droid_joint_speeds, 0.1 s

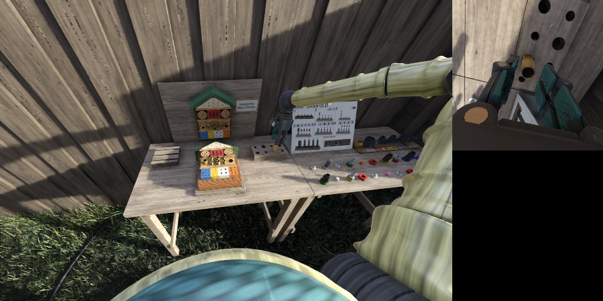R joints 139 54 21 101 -66 -62 -57, 713 -490 135, 1 -1 -100, 99 -15 1, 37. Torso joints 662. Base. Camera 131 -23 668, 72 -20 -67, -27 -96 0

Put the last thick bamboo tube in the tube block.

[-0.10, -0.03, -0.01, -0.01, -0.02, 0.10, 0.02, 0.67, 0.000, 0.000, 0.000, 0.00]
